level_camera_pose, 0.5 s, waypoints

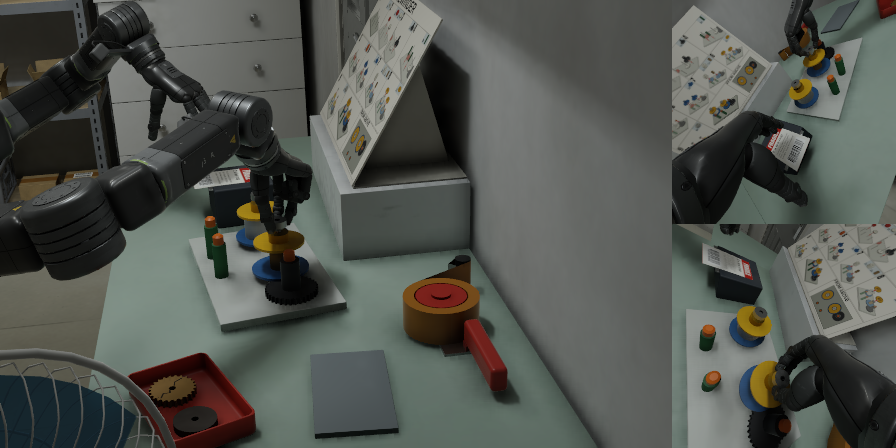R -117 567 1335, 0 100 0, 44 0 90, 20, tips 15 28 124, 24 62 126, 6 64 125, -10 43 56, -22 42 51. L -304 518 1617, 0 100 0, -91 0 41, 96, tips 15 13 123, 21 -106 124, 4 -106 126, -12 -107 122, -28 -104 102. Base. Camera 1537, -2 40 92, 100 4 0
R471642584500600500544500590020t500500500i500500500m500500500r500500500l500500500 L424630654500600500409500541096t500500500i500500500m500500500r500500500l500500500 B500500500

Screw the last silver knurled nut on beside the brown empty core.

R472642585500600500544500590026t499497500i500504500m500504501r499500500
